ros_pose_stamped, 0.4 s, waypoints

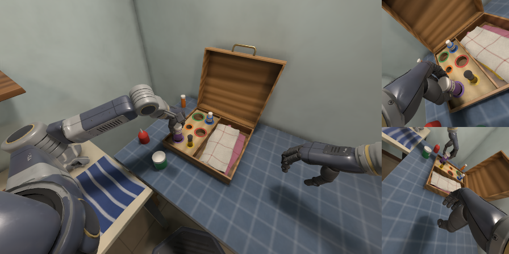R 337 -247 163, -1 0 -100, 57 82 0, 41, tips 15 19 124, 21 75 125, 4 75 125, -13 75 122, -27 78 109. L 497 153 105, 0 0 -100, -93 36 0, 33, tips 15 -21 124, 21 -69 126, 4 -69 125, -13 -63 121, -28 -65 110. Base. Head 11 46. Camera 112 16 532, 68 14 -72, 20 -98 0
right_pose: {position: {x: 0.3368, y: -0.2466, z: 0.1631}, orientation: {x: -0.301, y: -0.954, z: 0.001, w: 0.002}}
right_gripper: {position: 0.0411}
right_thumb: {thumb_x: 0.0145, thumb_y: 0.0187, thumb_z: 0.1242}
right_index: {index_x: 0.0210, index_y: 0.0749, index_z: 0.1252}
right_middle: {middle_x: 0.0040, middle_y: 0.0748, middle_z: 0.1254}
right_ring: {ring_x: -0.0127, ring_y: 0.0753, ring_z: 0.1218}
right_little: {little_x: -0.0275, little_y: 0.0776, little_z: 0.1093}
left_pose: {position: {x: 0.4970, y: 0.1527, z: 0.1047}, orientation: {x: -0.568, y: 0.823, z: 0.001, w: 0.002}}
left_gripper: {position: 0.0333}
left_thumb: {thumb_x: 0.0148, thumb_y: -0.0209, thumb_z: 0.1242}
left_index: {index_x: 0.0213, index_y: -0.0695, index_z: 0.1256}
left_middle: {middle_x: 0.0039, middle_y: -0.0689, middle_z: 0.1254}
left_ring: {ring_x: -0.0127, ring_y: -0.0626, ring_z: 0.1212}
left_little: {little_x: -0.0277, little_y: -0.0649, little_z: 0.1096}
base: {forward: 0.0000, left: 0.0000, turn_left: 0.000}
head: {pan: 0.199, tilt: 0.800}

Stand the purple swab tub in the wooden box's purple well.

right_pose: {position: {x: 0.3368, y: -0.2471, z: 0.1626}, orientation: {x: -0.300, y: -0.954, z: -0.001, w: 0.004}}
right_gripper: {position: 0.0413}
right_thumb: {thumb_x: 0.0147, thumb_y: 0.0187, thumb_z: 0.1242}
right_index: {index_x: 0.0210, index_y: 0.0750, index_z: 0.1252}
right_middle: {middle_x: 0.0041, middle_y: 0.0749, middle_z: 0.1254}
right_ring: {ring_x: -0.0127, ring_y: 0.0754, ring_z: 0.1217}
right_little: {little_x: -0.0274, little_y: 0.0775, little_z: 0.1093}
left_pose: {position: {x: 0.4972, y: 0.1523, z: 0.0945}, orientation: {x: -0.568, y: 0.823, z: 0.001, w: 0.002}}
left_gripper: {position: 0.0190}
left_thumb: {thumb_x: 0.0159, thumb_y: -0.0358, thumb_z: 0.1213}
left_index: {index_x: 0.0207, index_y: -0.0594, index_z: 0.1234}
left_middle: {middle_x: 0.0042, middle_y: -0.0651, middle_z: 0.1242}
left_ring: {ring_x: -0.0127, ring_y: -0.0625, ring_z: 0.1212}
left_little: {little_x: -0.0276, little_y: -0.0647, little_z: 0.1096}
base: {forward: 0.0000, left: 0.0002, turn_left: 0.001}
head: {pan: 0.205, tilt: 0.800}
